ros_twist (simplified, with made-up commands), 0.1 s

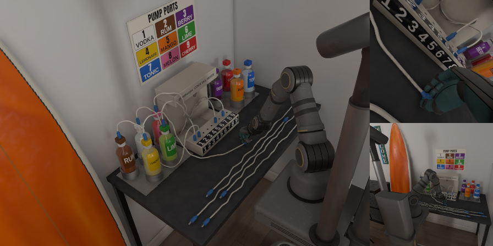R 446 -198 13, -2 -9 -100, 95 -31 0, 14, tips 13 26 105, 20 54 106, 5 51 106. Base. Camera -172 797 1072, 56 -55 -62, -75 -65 -11

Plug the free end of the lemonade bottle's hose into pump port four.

twist: {linear: {x: 0.000, y: 0.000, z: 0.000}, angular: {x: 0.00, y: 0.00, z: 0.00}}
gripper: {position: 0.009}
thumb: {thumb_x: 0.001, thumb_y: -0.054, thumb_z: 0.002}
index: {index_x: 0.001, index_y: -0.024, index_z: 0.003}
middle: {middle_x: 0.000, middle_y: 0.039, middle_z: 0.003}
cmd_vel: {linear: {x: 0.000, y: 0.000}, angular: {z: 0.00}}
